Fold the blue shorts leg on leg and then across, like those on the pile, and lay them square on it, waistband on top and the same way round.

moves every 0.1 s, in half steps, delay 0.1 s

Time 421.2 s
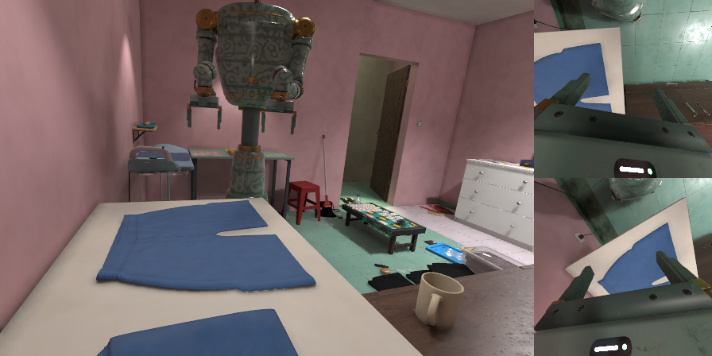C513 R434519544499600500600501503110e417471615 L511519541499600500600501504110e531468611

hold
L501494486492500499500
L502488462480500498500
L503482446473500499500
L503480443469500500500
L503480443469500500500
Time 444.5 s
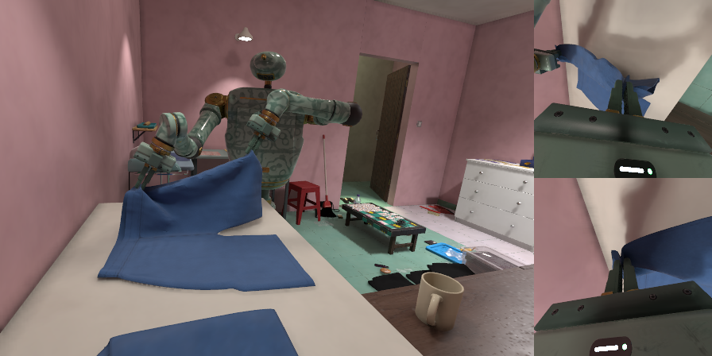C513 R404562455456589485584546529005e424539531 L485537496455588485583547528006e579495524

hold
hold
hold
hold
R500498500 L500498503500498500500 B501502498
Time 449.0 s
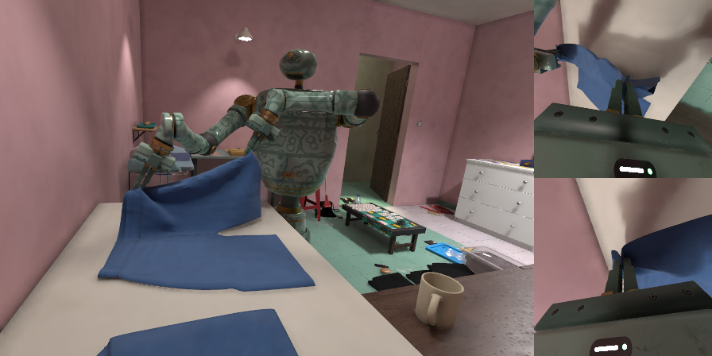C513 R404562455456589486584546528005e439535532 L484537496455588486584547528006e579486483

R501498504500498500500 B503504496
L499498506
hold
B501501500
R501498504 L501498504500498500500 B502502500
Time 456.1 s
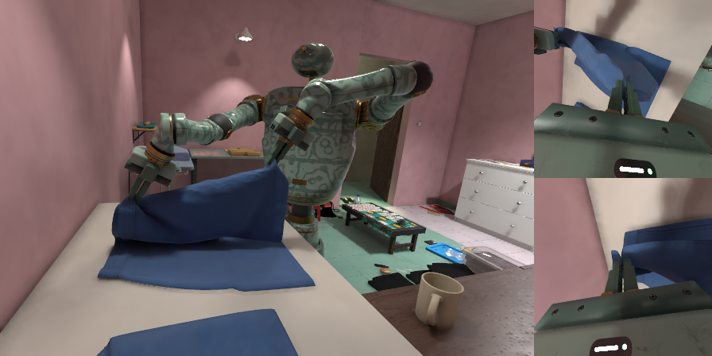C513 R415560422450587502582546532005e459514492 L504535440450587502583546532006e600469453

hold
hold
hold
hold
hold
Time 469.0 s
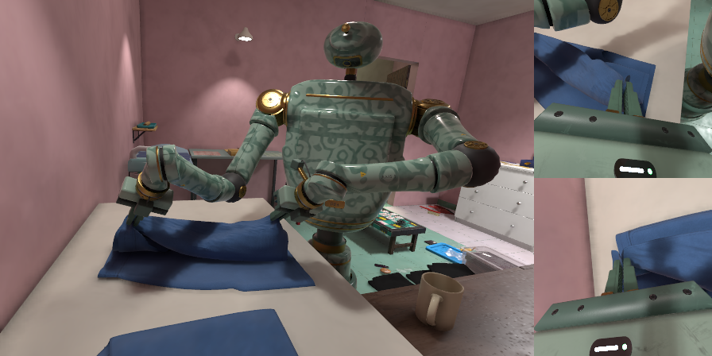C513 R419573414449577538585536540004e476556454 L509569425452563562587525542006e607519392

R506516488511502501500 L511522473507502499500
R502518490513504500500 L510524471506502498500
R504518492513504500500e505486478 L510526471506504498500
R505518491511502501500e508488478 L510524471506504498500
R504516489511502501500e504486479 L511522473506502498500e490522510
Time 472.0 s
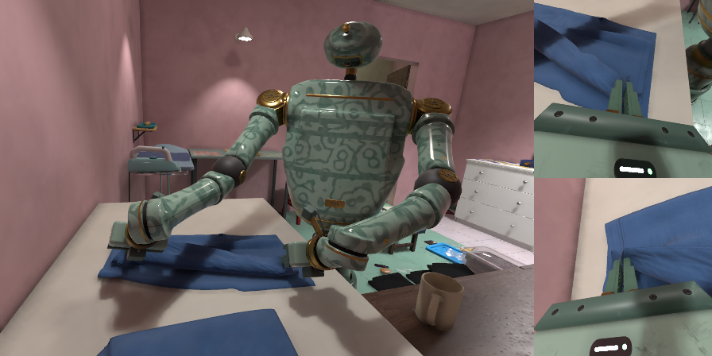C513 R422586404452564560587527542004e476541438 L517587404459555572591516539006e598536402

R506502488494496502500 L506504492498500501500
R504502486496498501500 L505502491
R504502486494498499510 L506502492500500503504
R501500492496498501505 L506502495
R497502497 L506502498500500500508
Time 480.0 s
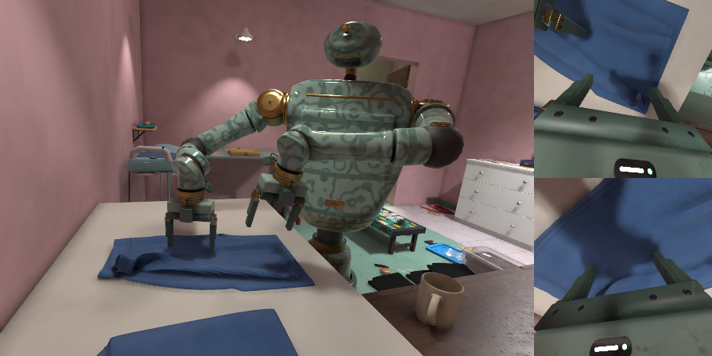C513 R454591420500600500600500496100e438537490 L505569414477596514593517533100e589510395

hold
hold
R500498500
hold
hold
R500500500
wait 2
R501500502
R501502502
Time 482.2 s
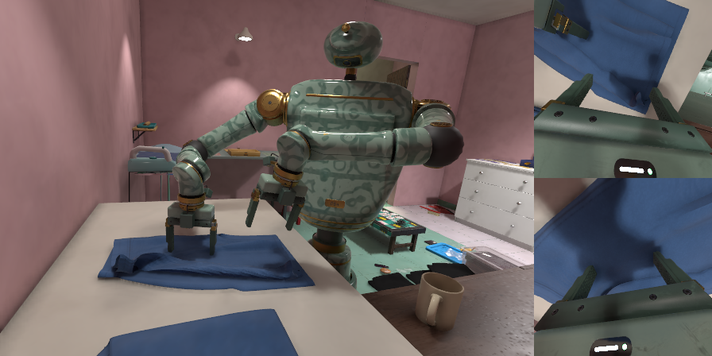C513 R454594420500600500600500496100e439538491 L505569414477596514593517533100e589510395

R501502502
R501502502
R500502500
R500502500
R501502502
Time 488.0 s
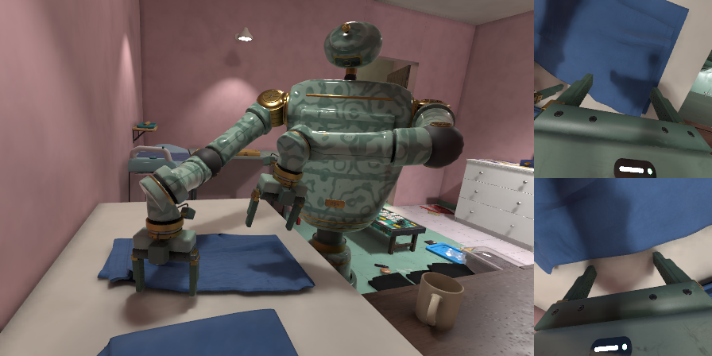C513 R453593376500600500600500496099e458538448 L505569414477596514593517533100e589510395

R499484480
R500472487
R501466489
R501466489
R500466487
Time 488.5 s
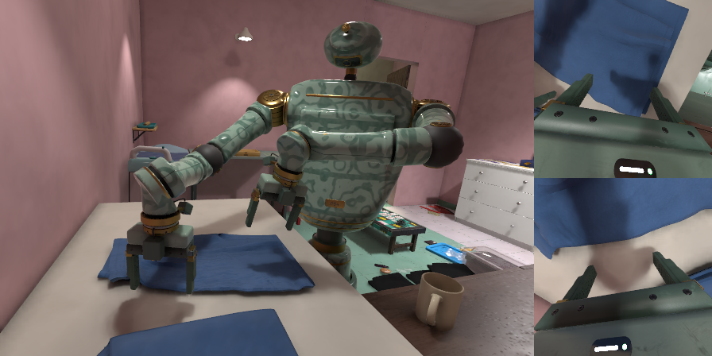C513 R453586371500600500600500496099e459534444 L505569414477596514593517533100e589510395

R500468490
R501480494
R502492499
R500498500
hold
R499496506 L503498500
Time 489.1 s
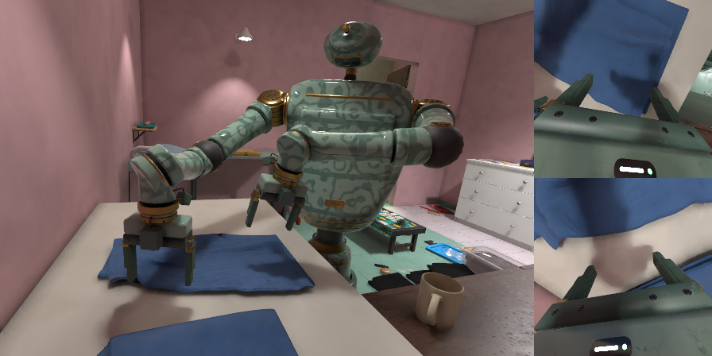C513 R453582370500600500600500496099e460532442 L505569414477596514593517533100e589510395

R503484529500496500500 L512494498500500503500
R503470554500492500500 L522488495498500504500
R503462567500490500500 L526486494497500505500
R503460567500490500500e457504555 L526486494497500505500
R503460567502488499500e459496554 L525486493498498507500
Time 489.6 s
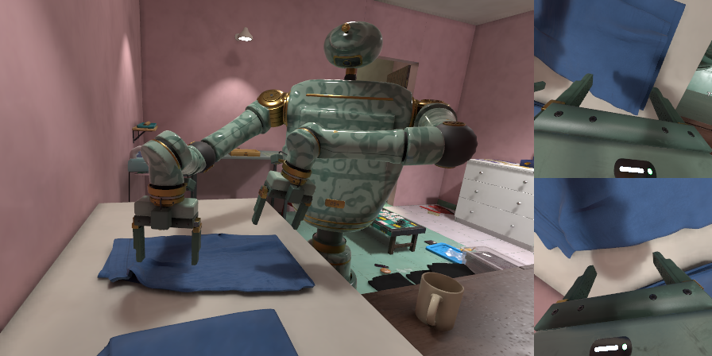C513 R453574383499600499600501503099e450534454 L510567412474596513592521533100e596509392

R503464567502488499500 L525486493499498506500
R503476567503490500500 L526486494498500504500
R503488567502490499500 L526486494497500505500
R503496564502488499500 L525486493498500507500
R503496564502488499500 L526488491499500506500
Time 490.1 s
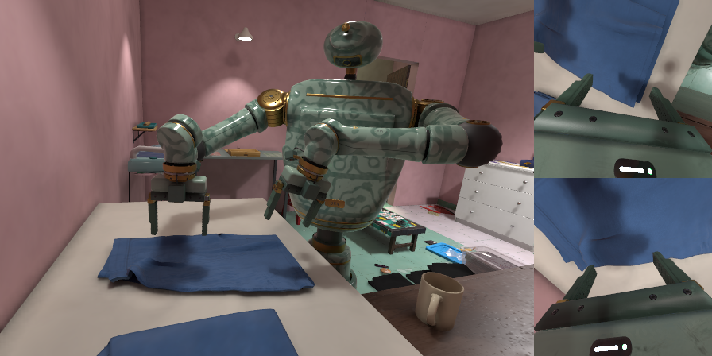C513 R454569400499600499599501513099e440532469 L517563410468594511590527533100e605508389

R505496563502490499500e477492555 L528488493498500504500
R503496564502490499500e480492555 L526486494497500505500
R505496566502490499500e479486556 L526486494497498505500
R503494564502490499500e480482558 L526488494498498504500
R503494564502488499500 L526488494499500506500
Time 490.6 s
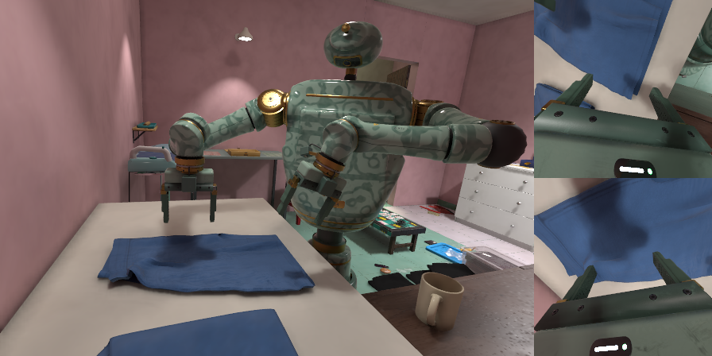C513 R455568417500600499597501523099e434529485 L524560408463593508589532534100e615507387

R505496563502488499500 L525486493498500507500
R505496563502490499500 L525486493497500505500
R504496559500490500500 L523488494498500504500
R502496537 L516494497
R501498514
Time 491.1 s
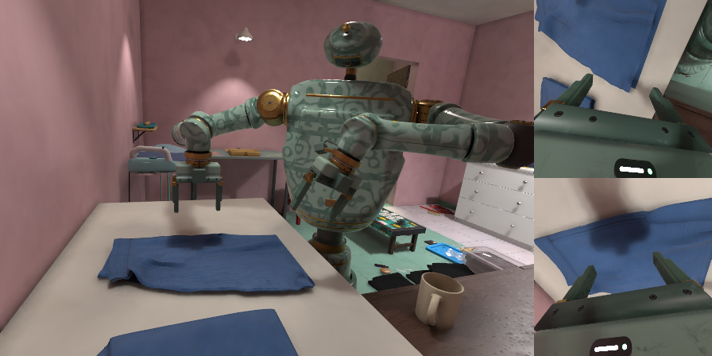C513 R456567431499600499595501531099e430520499 L530557407459591507587537533100e623506387

hold
hold
L500498500
hold
R503510500500500500503
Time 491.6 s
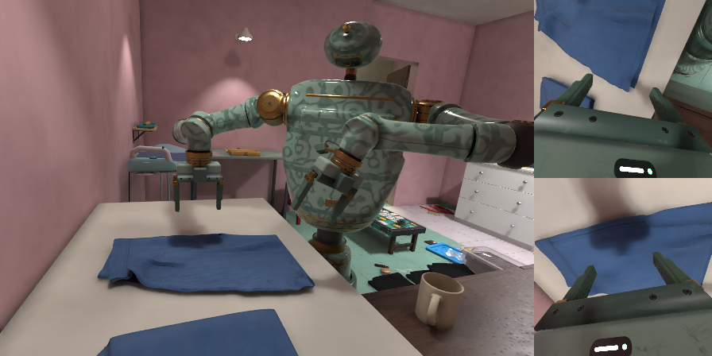C513 R456567431500600499595500531099e430520499 L530557406459591507587536533100e623506387

R508530501e510528500
R514544501502500499504e514538499
R516546500e516538500
R516546500500498500507e517536502
R514546501e518536500
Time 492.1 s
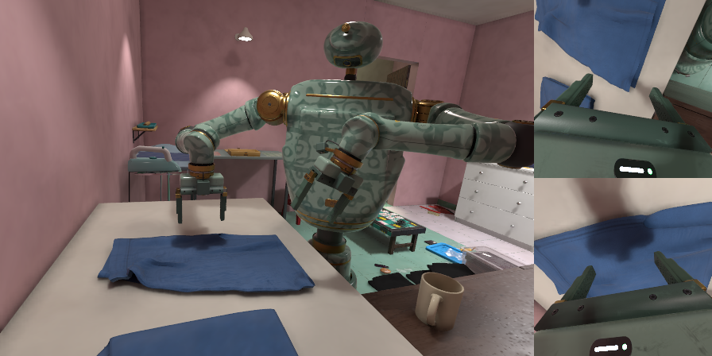C513 R459578431500600500595500532106e434528499 L530557406459591507587536533100e623506387

R514546501
R516546500
R516548500500500500504
R516548500
R511536501
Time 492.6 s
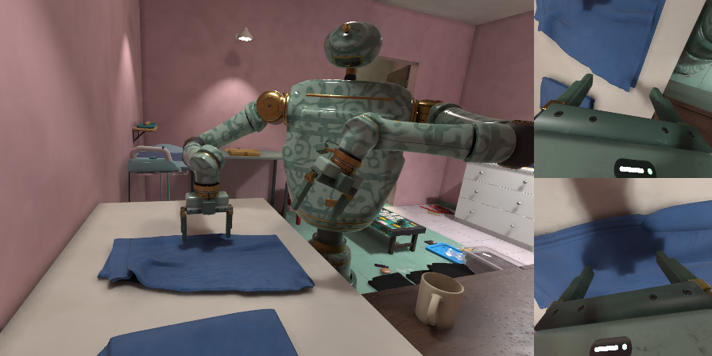C513 R463591431500600501595499532110e439538499 L530557406459591507587536533100e623506387

R506516501
hold
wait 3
R500500500
R500502500
R501504502
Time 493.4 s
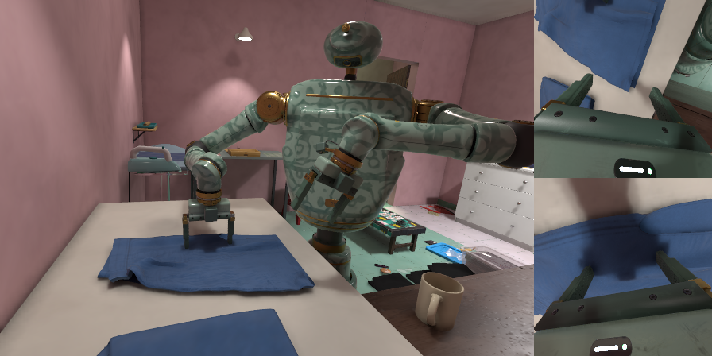C513 R464593431500600500595500532110e440539499 L530557406459591507587536533100e623506387

hold
R500502500
R500502500
R500502500
R500502500
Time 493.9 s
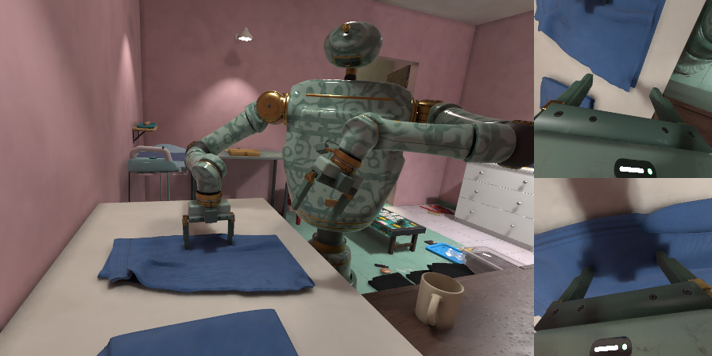C513 R464594431500600500595500532110e440540500 L530557406459591507587536533100e623506387

R500502500
R500502500
R501502502
R501502502498500501500
R500504500
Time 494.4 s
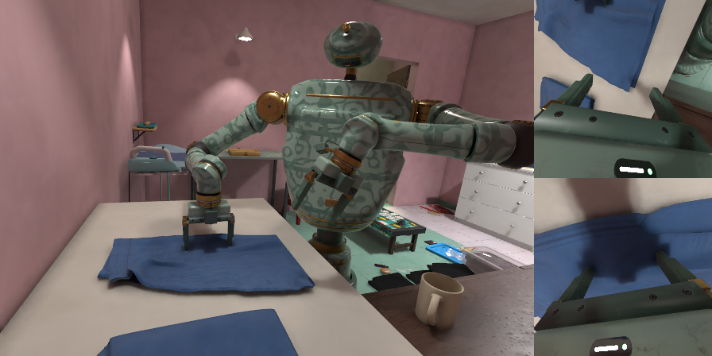C513 R464595431500600500595500532110e440540500 L530557406459591507587536533100e623506387

R500498500500500500500
hold
hold
hold
hold
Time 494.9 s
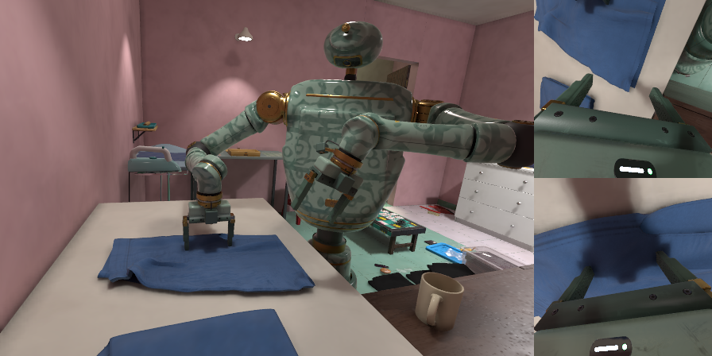C513 R464595431500600500595500532110e440540500 L530557406459591507587536533100e623506387

hold
R498500504
R498500510
R497500513
R498500510
R498500510
R496500511
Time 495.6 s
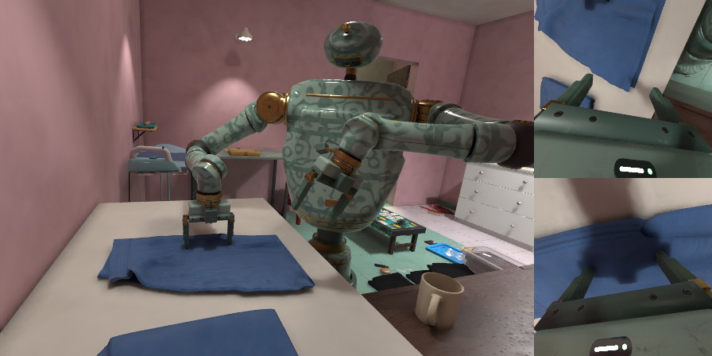C513 R463595433500600500595500532110e440538502 L530557406459591507587536533100e623506387

R497500513
R497500513
R496500511
R496500511
R496500511
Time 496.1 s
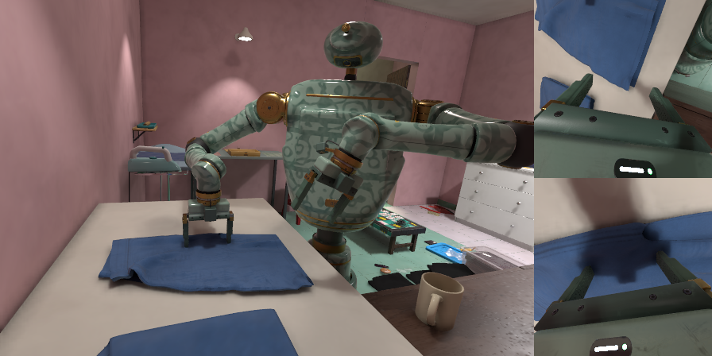C513 R462595436500600500595500532110e439536505 L530557406459591507587536533100e623506387

R496500511
R499500508
hold
hold
R497484500
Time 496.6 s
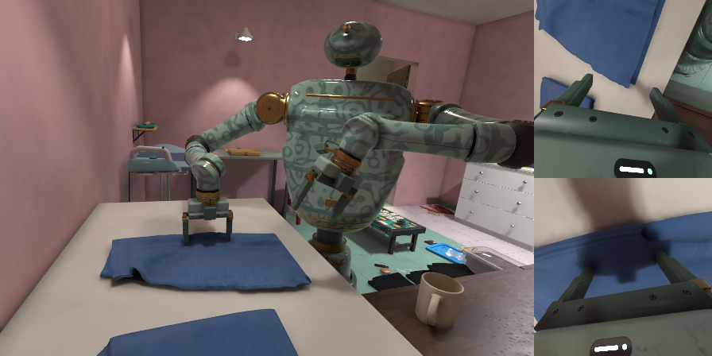C513 R461595438500600500595500532110e438535506 L530557406459591507587536533100e623506387

R496470498
R495464497
R492464496502502499494
R474466487
R460470479500500500495e491486489
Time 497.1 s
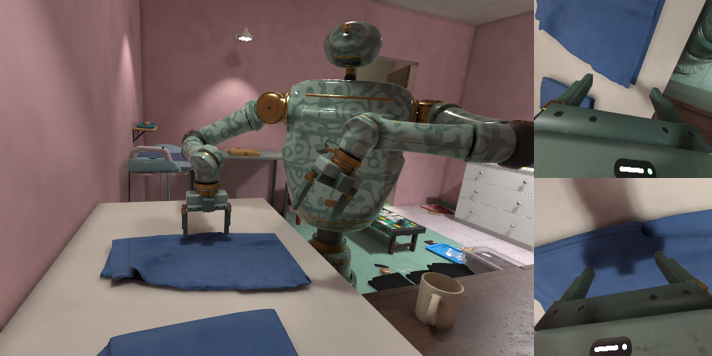C513 R460587437500600500595500532104e434529504 L530557406459591507587536533100e623506387

R451470475e494490487
R451470475500500500494
R451470475
R451470475500500500494
R451470475
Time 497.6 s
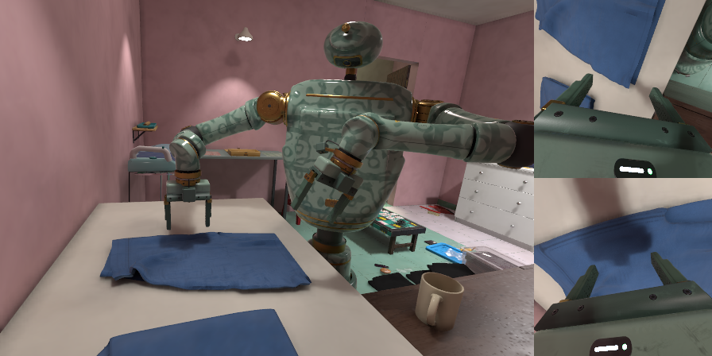C513 R447579430501600500595499532087e433525500 L530557406459591507587537533100e623506387

R451470475498500501494
R451470475
R451470475500500500495
R451470475
R451470475501500502494
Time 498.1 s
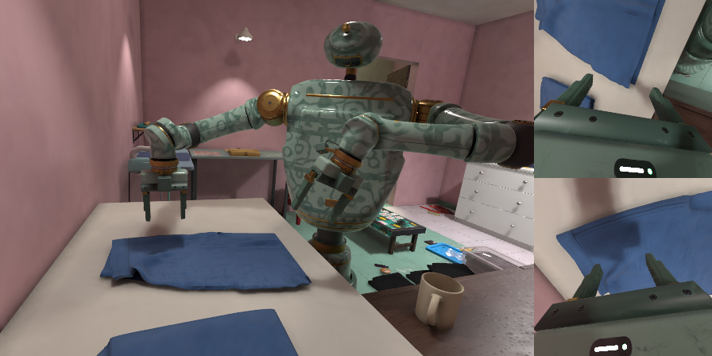C513 R433571423501600500595499532076e431523494 L530557406459591507587536533100e623506387

R451470475
R457472476
R473482486498500501500
R491494495
hold
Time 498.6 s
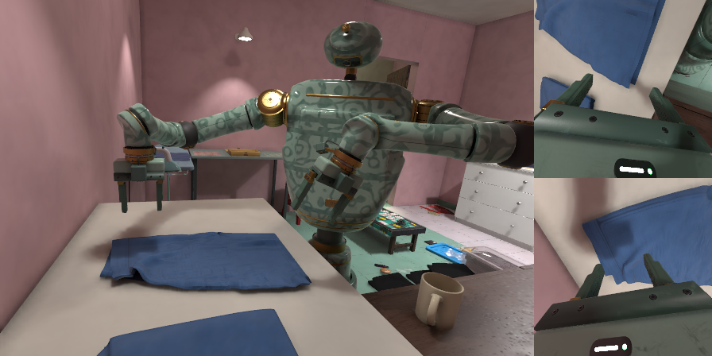C513 R423565418501600501595499532070e431523488 L530557406459591507587536533100e623506387

hold
R500506484500500500497 L490514510509502498495
R500516469500500500493e515526465 L479528522516504495490
R500520462e518530459 L475536526518504493500
R498520463498500501497 L476534525519504495495
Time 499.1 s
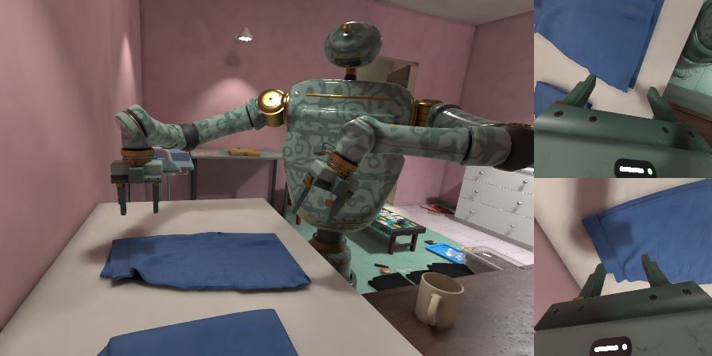C513 R423567413501600500595499532063e434527482 L527561409462591515589532534090e618510388

R499518464 L477534526519504495500
R501518463500500503497 L476532527519504495495
R500518462 L476534527519504495500
R498518463500500500497 L476534525519504495495
R499518464 L476534525519504495500
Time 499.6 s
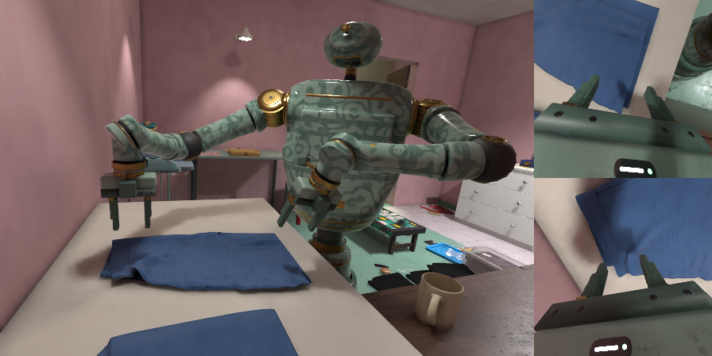C513 R423573403500600501595500532054e439531471 L520570416468589532591520535075e609517390

R499518464498500501496 L476534527519504495495
R500518462 L477534526519504495500
R500518462498500501497 L477534526519504495495
R499518464 L477534526519504495500
R499518464498498501497 L477534526518504493495
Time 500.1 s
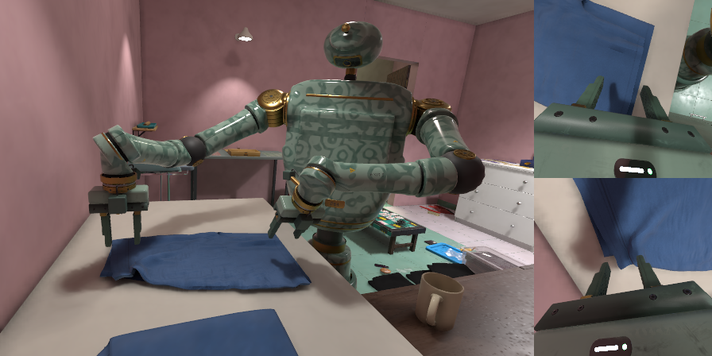C513 R422578393500600500595500532047e444532460 L514580423474583549593509534065e599526396

R498518463 L476532527518504493500
R499518464 L476532525518504493500
R501520479 L485528517510502497500
R501520492 L495522509503500500500
R500520500 L499520506
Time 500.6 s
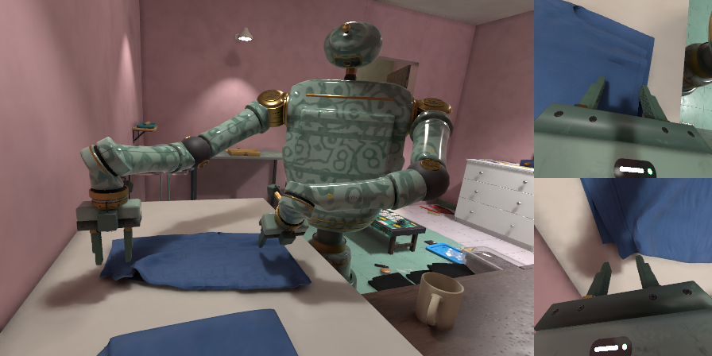C513 R422584385500600500595500533044e449531452 L509588429480577561595500532060e591531402

R501520502 L499518506
R501514502 L500512503
R500504500
hold
hold
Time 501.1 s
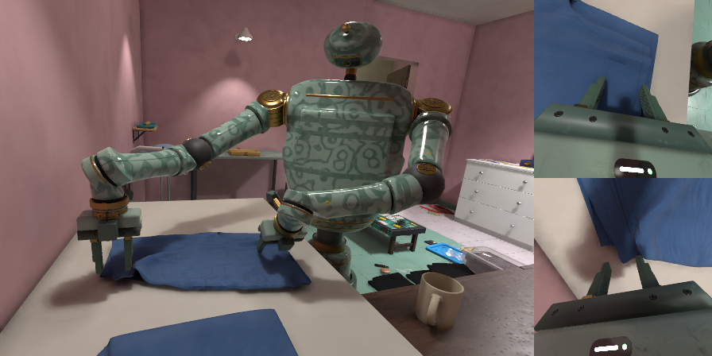C513 R422587385500600500595500532044e450532452 L508592429479577561595500532060e590533403

hold
hold
R500508503
R499518506501502502500
R499522506
R498522504
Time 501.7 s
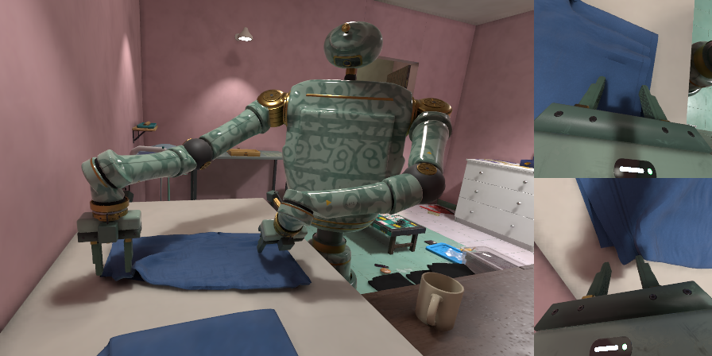C513 R422590386499600500595500532044e450533452 L508592429479577561595500532060e590533403

R497522505
R498520504
R500512503
hold
hold
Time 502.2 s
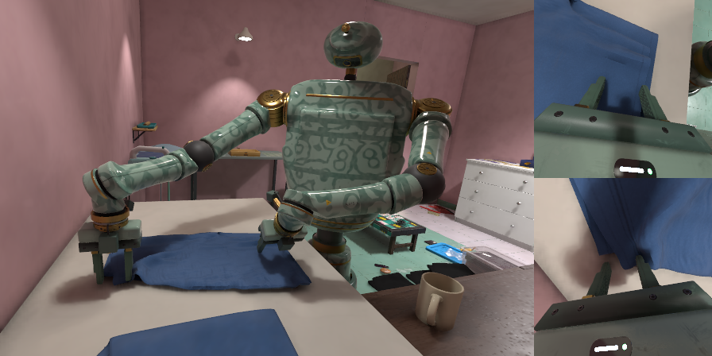C513 R421594386499600500595500532044e451534452 L508592429479577561595500532060e590533403

hold
R501500502
R501502502
R500504503
hold
R500502500
R500502500
